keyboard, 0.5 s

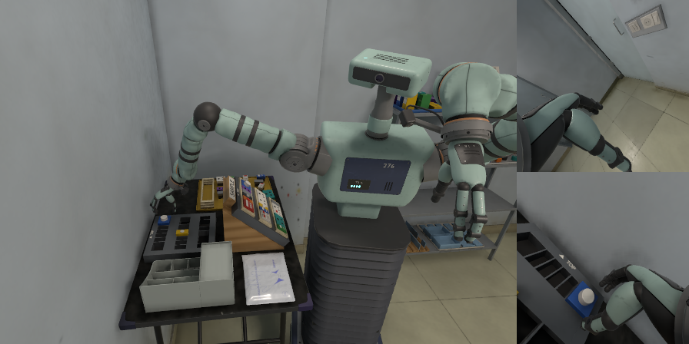R -367 704 986, 0 100 -1, -99 0 -13, 57, tips 13 5 105, 19 74 106, 3 74 106. L 302 281 387, 0 100 0, 12 0 99, 81, tips 13 10 103, 18 -89 104, 3 -90 105. Base. Camera 783, 0 47 88, 100 -1 0

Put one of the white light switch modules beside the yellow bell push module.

R> d51 r4 w105 q6 x1 index -1 -1 0
